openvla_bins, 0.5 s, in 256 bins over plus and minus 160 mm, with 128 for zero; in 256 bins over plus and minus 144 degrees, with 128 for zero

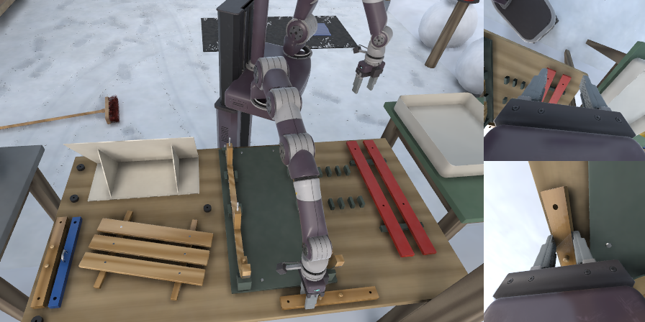R 199 416 942, 0 84 54, -12 -53 84, 35. L 510 -308 1310, -2 67 74, 94 -25 25, 64. Base. Camera 994, 3 -67 -74

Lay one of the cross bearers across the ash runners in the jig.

130 96 91 128 128 128 0 128 128 128 128 128 128 173 128 128 128
